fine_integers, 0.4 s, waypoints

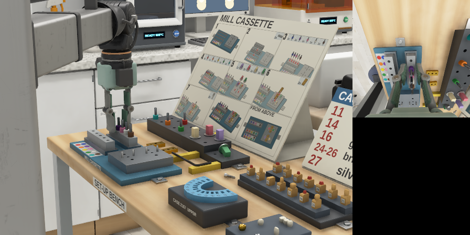R 602 -535 52, 0 0 -100, -1 -100 0, 23. Camera -529 -24 390, 84 -49 -25, -50 -86 -1
60226,-53531,5175,-31406,87,67,2306

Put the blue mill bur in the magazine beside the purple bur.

60283,-53696,8472,-31432,87,16,2307
